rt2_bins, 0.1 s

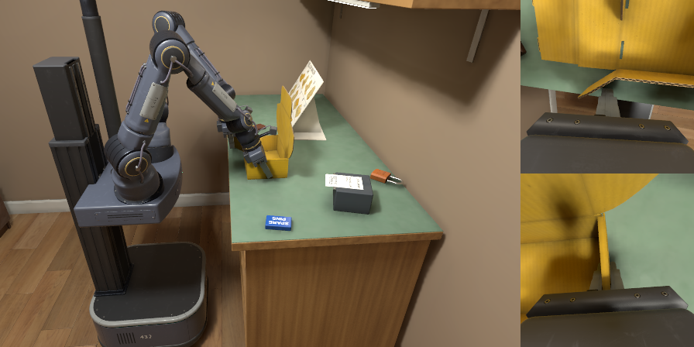R 506 -111 22, 46 1 -89, 1 -100 0, 9. L 383 121 30, 12 15 -98, 0 -99 -15, 0. Base. Camera 356 -1161 626, 10 86 -50, 99 -10 2

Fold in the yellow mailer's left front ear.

0 128 128 128 128 128 128 238 128 128 128 128 128 128 255 128 128 128
